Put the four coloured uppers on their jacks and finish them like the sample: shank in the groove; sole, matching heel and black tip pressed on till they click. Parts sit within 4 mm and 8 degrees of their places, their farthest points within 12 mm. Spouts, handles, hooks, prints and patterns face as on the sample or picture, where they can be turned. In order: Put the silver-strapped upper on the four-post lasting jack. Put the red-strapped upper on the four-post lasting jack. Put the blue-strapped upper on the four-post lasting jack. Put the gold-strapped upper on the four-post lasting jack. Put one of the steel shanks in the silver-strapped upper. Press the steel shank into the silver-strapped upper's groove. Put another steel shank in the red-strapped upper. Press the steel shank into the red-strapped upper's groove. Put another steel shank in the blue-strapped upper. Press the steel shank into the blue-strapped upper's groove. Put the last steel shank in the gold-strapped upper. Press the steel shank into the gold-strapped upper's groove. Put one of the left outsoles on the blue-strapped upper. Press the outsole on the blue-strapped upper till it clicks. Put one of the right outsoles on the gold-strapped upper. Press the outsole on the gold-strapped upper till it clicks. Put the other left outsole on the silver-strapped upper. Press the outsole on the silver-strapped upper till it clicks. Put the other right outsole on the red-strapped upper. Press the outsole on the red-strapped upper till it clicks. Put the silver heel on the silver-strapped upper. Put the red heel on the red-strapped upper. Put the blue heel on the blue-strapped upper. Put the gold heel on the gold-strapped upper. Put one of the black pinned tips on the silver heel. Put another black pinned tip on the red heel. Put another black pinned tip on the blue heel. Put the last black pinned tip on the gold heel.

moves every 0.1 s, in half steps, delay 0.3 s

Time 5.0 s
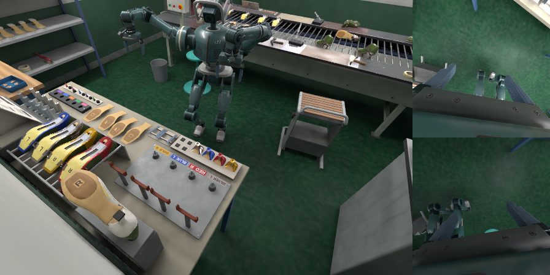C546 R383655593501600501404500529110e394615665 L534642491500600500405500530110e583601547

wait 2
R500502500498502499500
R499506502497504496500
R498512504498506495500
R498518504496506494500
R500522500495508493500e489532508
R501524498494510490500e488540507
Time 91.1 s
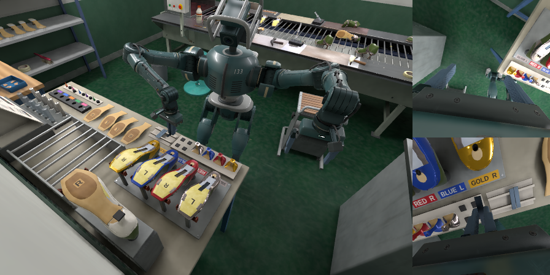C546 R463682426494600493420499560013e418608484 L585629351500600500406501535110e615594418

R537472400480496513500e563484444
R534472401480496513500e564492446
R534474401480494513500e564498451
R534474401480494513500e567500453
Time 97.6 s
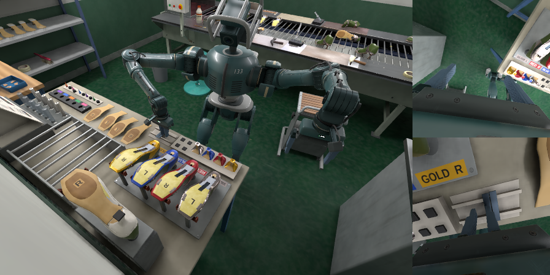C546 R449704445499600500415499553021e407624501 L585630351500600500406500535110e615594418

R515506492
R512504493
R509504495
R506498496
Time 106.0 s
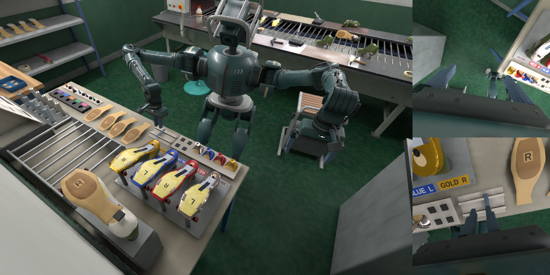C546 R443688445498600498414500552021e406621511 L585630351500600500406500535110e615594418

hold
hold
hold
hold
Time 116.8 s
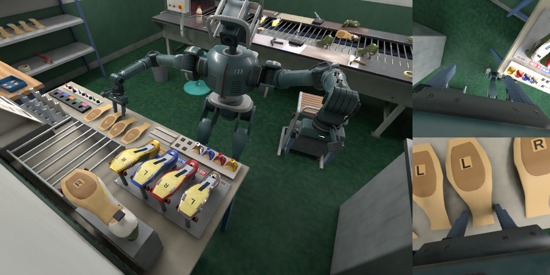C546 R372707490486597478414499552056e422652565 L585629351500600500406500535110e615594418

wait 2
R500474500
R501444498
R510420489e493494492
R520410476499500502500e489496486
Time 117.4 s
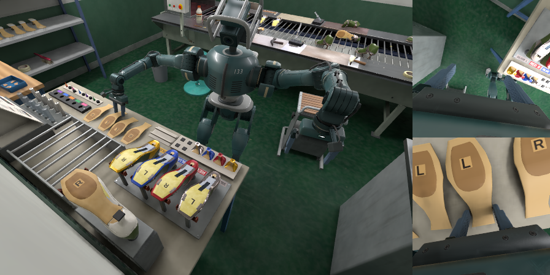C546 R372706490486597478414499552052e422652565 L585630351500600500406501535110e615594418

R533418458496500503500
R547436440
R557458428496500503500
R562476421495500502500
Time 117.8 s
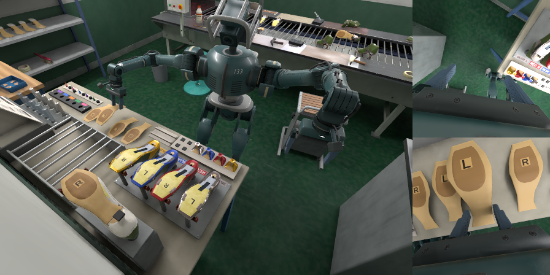C546 R375689486485596477414499552052e421651563 L585629351501600500406501535110e615594418

R563484420495500502500
R564484418495500502500
R564484418494500504500
R564484418492498503500
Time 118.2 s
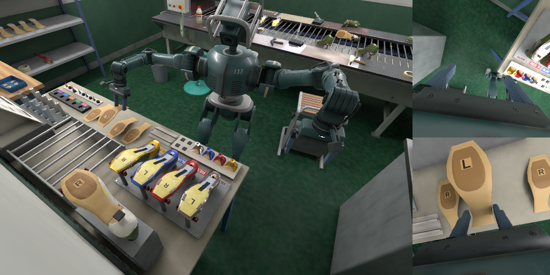C546 R388681470483595475415499552052e415645557 L585629351501600500406501535110e615594418

R564486418
R564486418495500502500
R564484418494500504500e486450420
R563484420494500504500e492446416
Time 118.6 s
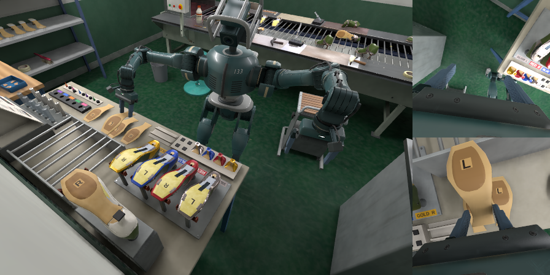C546 R401677452481594471415499552052e409636545 L585629351501600500406501535110e615594418

R563482420495500502500
R563484420495500502500
R563484420495500502500
R563484420495500502500
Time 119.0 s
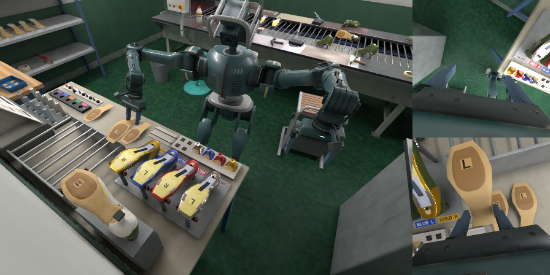C546 R415674434478592467415498552052e405625527 L585629351501600500406501535110e615594418

R566482419494500504500e526462408
R566484419494500504500e535462410
R564482418494498504500
R563484420495498502500
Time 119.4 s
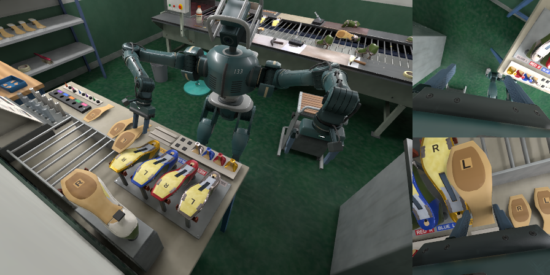C546 R429671416477590465415499553052e408616506 L585629351501600500406501535110e615594418

R563484420495500502500
R563486420494500504500
R562490421494500504500e558488426
R557500428495500502500e556496434
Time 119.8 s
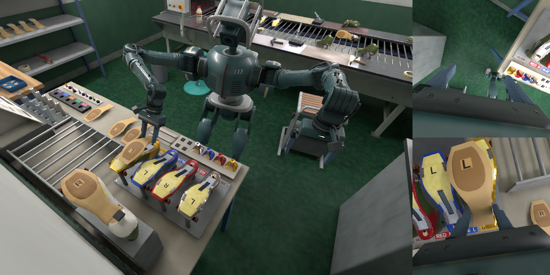C546 R443667398474588461415498552052e416610486 L585629351501600500406501535110e615594418

R539520452e538508454
R518538477497500501500
R503530495
hold
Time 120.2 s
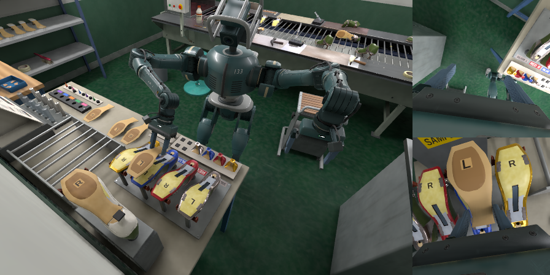C546 R456666382472586458415498553052e429608469 L585629351500600500406501535110e615594418

hold
R500498500
hold
hold
R499514497497498501500
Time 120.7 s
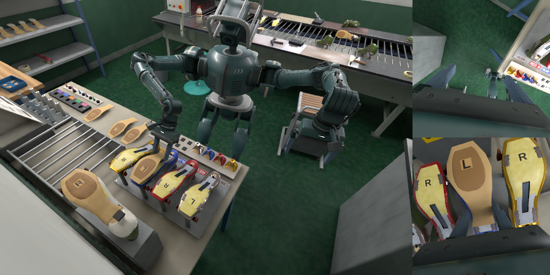C546 R457671380472586457415499553052e431611466 L585630351500600500406500535110e615594418

R499530497
R498532499497500501500
R498524499
R500512500
hold
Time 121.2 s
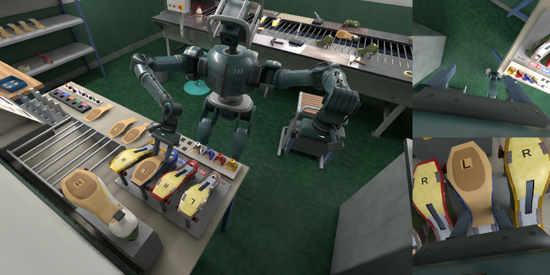C546 R457675380472585456415499552052e430612465 L585630351500600500406500535110e615594418

hold
R499502502502500501510
R499502502502500501507
R500502500
hold
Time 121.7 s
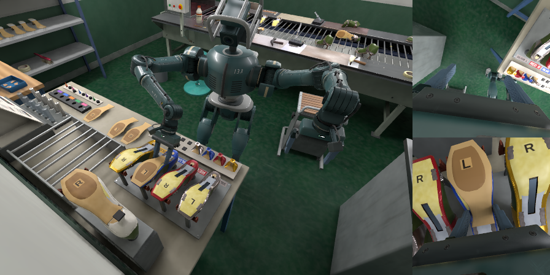C546 R457677380472585455415499552052e430614465 L585629351500600500406500535110e615594418

hold
hold
R504490506
R506480510
R505472509
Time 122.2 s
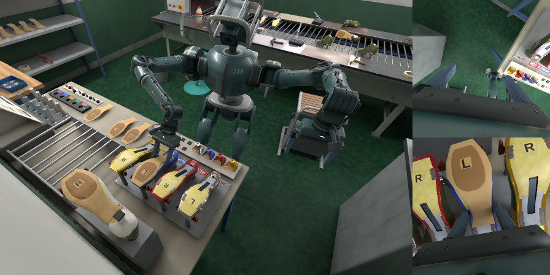C546 R457677380471585456415498552059e430614465 L585629351500600500406500535110e615594418

R503474504
R502484501
hold
hold
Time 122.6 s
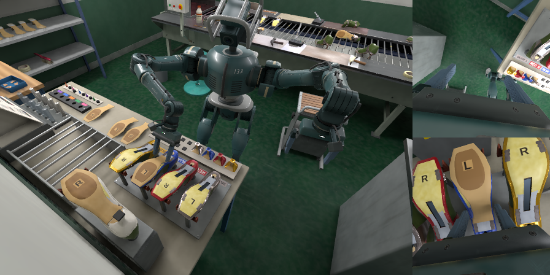C546 R457673382471585456415498552059e430612466 L585629351500600500406500535110e615594418

hold
R491492482506500496465e511496492
R482480464513500491500e520500481
R474470448519500489500e533506469
R471470441521500488500e549512455
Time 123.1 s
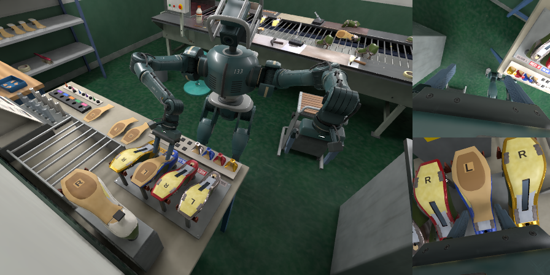C546 R458672382471585456415498552059e430611466 L585629351500600500406500535110e615594418

R474478448520500487500
R480492459514500489500
R486512478507500495500
R495526493
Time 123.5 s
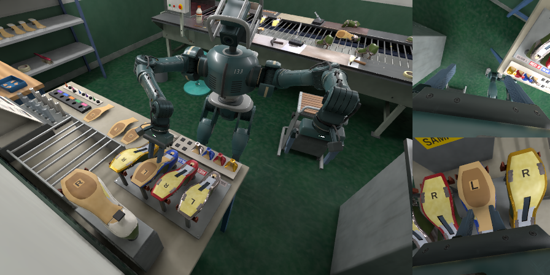C546 R452666371478592468415498552030e437612459 L585629351501600500406501535110e615594418

R498530499
R498530499
R498532499
R498542499
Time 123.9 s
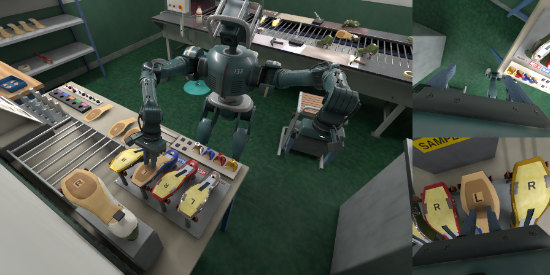C546 R450668366483595474415499552024e443616454 L585630351500600500406501535110e615594418

R498546499
hold
R498546499505500498500
hold
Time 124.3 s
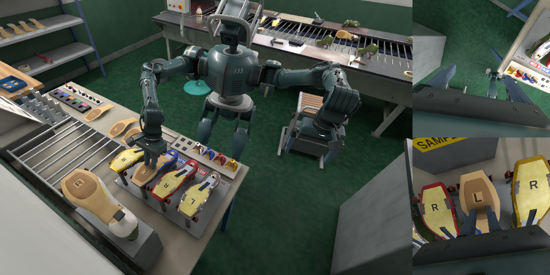C546 R450669366482595472415499552024e442617454 L585629352500600500406500535110e615594418

hold
R500516500503500499540
R498488504503500499540e499484506
R482462524500500500540
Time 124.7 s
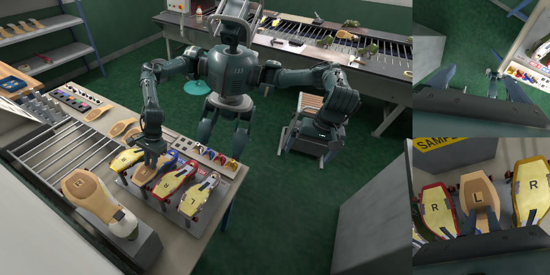C546 R450669366482594473415499552024e443617454 L586629352500600500406500535110e615594418

R465444550
R448468570
R439502580
R435518584501500498500e423498581
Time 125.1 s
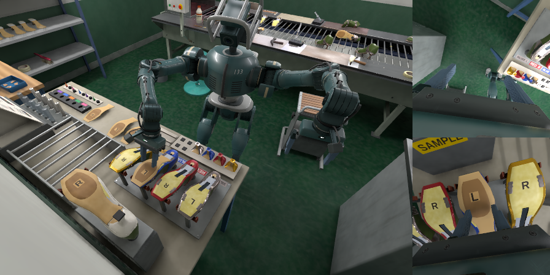C546 R447664370482595473415498552050e441614456 L585630351500600500406500535110e615594418

R436518587
R436518587
R434520586503500499500
R435520584
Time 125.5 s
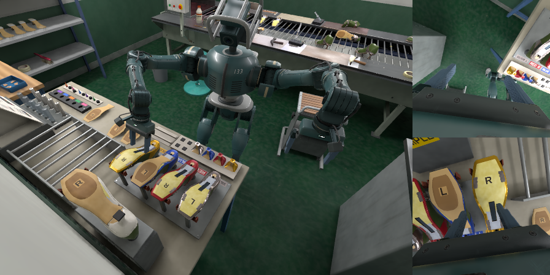C546 R434664387483595473415499552067e424612472 L585629351500600500406500535110e615594418

R435518584e462516588
R437518585e468518589
R436520587503500499500e473526587
R434520586e480530588
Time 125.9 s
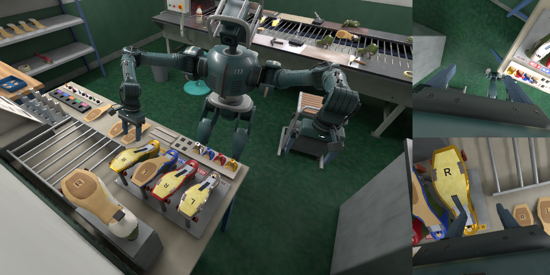C546 R421668406484595474415499552067e412615491 L585629351500600500406500535110e615594418

R434520586503500499500e486532589
R437518585e491536587
R437520585e498536583
R434520586
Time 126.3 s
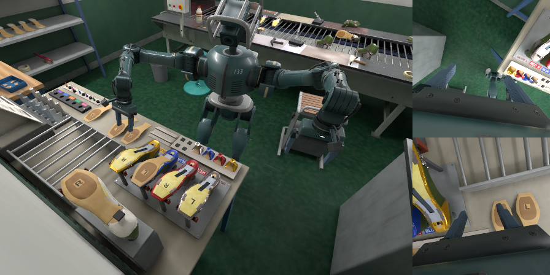C546 R407672425484595475414500552067e406621511 L585630351500600500406500535110e615594418

R434518586503500499500
R434518586
R434520586
R436520587502500501500
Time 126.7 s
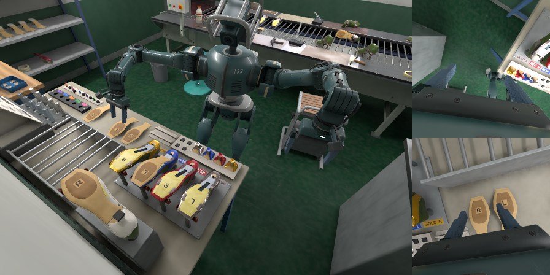C546 R393676444485596475414500552067e406629531 L585629351500600500406500535110e615594418

R437520585
R434518586503500499500e523536549
R434520586
R435520584
